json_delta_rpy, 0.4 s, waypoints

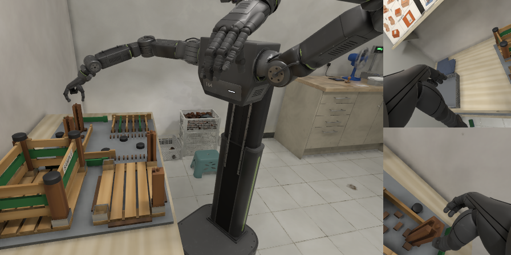R 484 -632 189, 0 0 -100, 87 -49 0, 50, tips 12 8 105, 20 71 105, 6 71 106, -8 34 55, -18 33 50. L 491 287 500, 0 0 -100, -100 0 0, 81, tips 13 10 103, 18 -89 104, 3 -90 105, -11 -90 102, -24 -88 86. Base. Camera 813 531 570, -65 -64 -42, -72 69 7

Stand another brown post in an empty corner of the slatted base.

{"right": {"position": {"x": 2.7, "y": 0.8, "z": -25.7}, "rotation": {"roll": 0.0, "pitch": 0.0, "yaw": -0.5}, "thumb": {"thumb_x": 0.0, "thumb_y": -0.2, "thumb_z": 0.0}, "index": {"index_x": 0.0, "index_y": 0.2, "index_z": 0.0}, "middle": {"middle_x": 0.0, "middle_y": 0.2, "middle_z": 0.0}, "ring": {"ring_x": -0.1, "ring_y": 0.5, "ring_z": -0.8}, "little": {"little_x": -0.6, "little_y": 0.1, "little_z": -0.7}}, "left": {"position": {"x": -0.4, "y": 0.1, "z": 0.2}, "rotation": {"roll": -0.1, "pitch": 0.0, "yaw": 0.0}}, "base": {"forward": 0.1, "left": -0.1, "turn_left": 0.0}}
